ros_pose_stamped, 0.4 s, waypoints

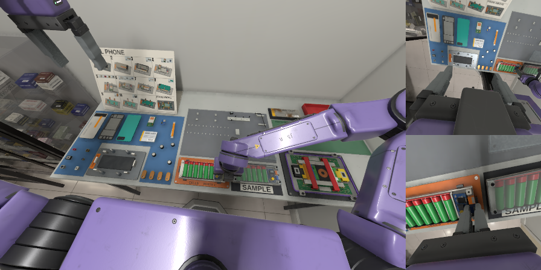R 281 -57 835, 0 0 -100, 4 -100 0, 12. L 406 346 1199, 0 0 -100, 0 -100 0, 94. Base. Head 7 58. Camera 118 9 1382, 53 7 -85, 12 -99 0
right_pose: {position: {x: 0.2812, y: -0.0574, z: 0.8350}, orientation: {x: -1.000, y: -0.018, z: 0.000, w: 0.000}}
right_gripper: {position: 0.0118}
left_pose: {position: {x: 0.4060, y: 0.3463, z: 1.1986}, orientation: {x: -1.000, y: 0.000, z: 0.000, w: 0.000}}
left_gripper: {position: 0.0940}
base: {forward: 0.0000, left: 0.0000, turn_left: 0.000}
head: {pan: 0.124, tilt: 1.011}

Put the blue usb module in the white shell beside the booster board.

right_pose: {position: {x: 0.2813, y: -0.0575, z: 0.8348}, orientation: {x: -1.000, y: -0.018, z: 0.000, w: 0.000}}
right_gripper: {position: 0.0268}
left_pose: {position: {x: 0.4062, y: 0.3464, z: 1.1984}, orientation: {x: -1.000, y: 0.000, z: 0.000, w: 0.000}}
